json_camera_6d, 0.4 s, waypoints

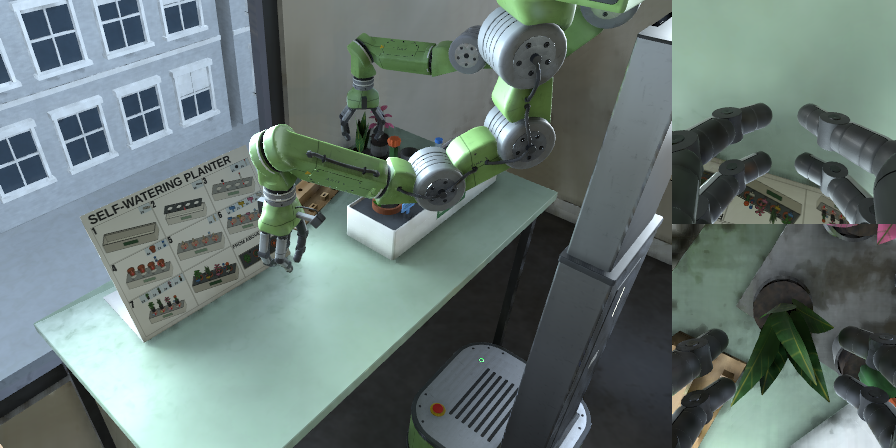R 79 -273 1671, 1 79 61, 100 -3 3, 70, tips 19 -43 147, 18 43 146, -18 43 147, -18 -43 146. L -103 70 1126, 1 79 61, -45 55 -71, 16, tips 19 16 147, 18 -16 146, -18 -16 147, -18 16 146. Base. Camera 1744, 0 -79 -61
{"right": {"position": [0.079, -0.273, 1.671], "rotation": [-0.042, -0.607, 0.793, 0.999, -0.033, 0.029], "gripper": 0.070, "thumb": [0.019, -0.043, 0.147], "index": [0.018, 0.043, 0.146], "middle": [-0.018, 0.043, 0.147], "ring": [-0.018, -0.043, 0.146]}, "left": {"position": [-0.103, 0.070, 1.126], "rotation": [0.895, 0.267, -0.357, -0.446, 0.547, -0.709], "gripper": 0.016, "thumb": [0.019, 0.016, 0.147], "index": [0.018, -0.016, 0.146], "middle": [-0.018, -0.016, 0.147], "ring": [-0.018, 0.016, 0.146]}, "base": [0.000, 0.000, 0.000]}

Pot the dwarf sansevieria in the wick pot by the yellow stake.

{"right": {"position": [0.078, -0.253, 1.687], "rotation": [-0.042, -0.610, 0.792, 0.999, -0.028, 0.031], "gripper": 0.070, "thumb": [0.019, -0.043, 0.147], "index": [0.018, 0.043, 0.146], "middle": [-0.018, 0.043, 0.146], "ring": [-0.018, -0.043, 0.146]}, "left": {"position": [-0.103, 0.070, 1.126], "rotation": [0.895, 0.267, -0.357, -0.446, 0.547, -0.708], "gripper": 0.016, "thumb": [0.019, 0.015, 0.146], "index": [0.018, -0.015, 0.146], "middle": [-0.018, -0.016, 0.147], "ring": [-0.018, 0.016, 0.146]}, "base": [0.000, 0.000, 0.000]}
